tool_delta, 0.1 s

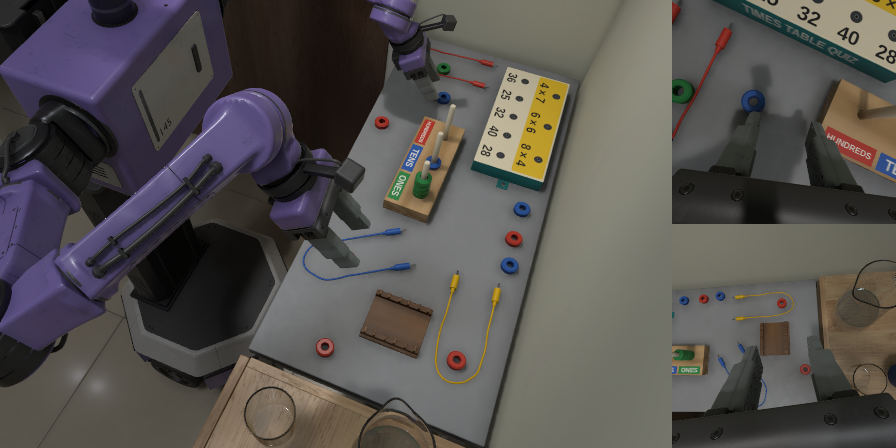R 27 618 362, 54 83 -15, -27 0 -96, 48. L 222 893 920, 49 87 -8, -14 -1 -99, 48. Camera 974, 1 85 53, 100 -1 0

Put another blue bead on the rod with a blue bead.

R500501501 L519462527509499487500
